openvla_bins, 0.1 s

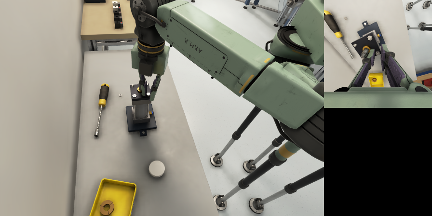R -39 -51 574, -8 62 78, 97 23 -8, 15. Base. Camera 584, 8 -62 -78

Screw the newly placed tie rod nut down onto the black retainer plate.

127 128 128 133 99 94 32 128 128 128
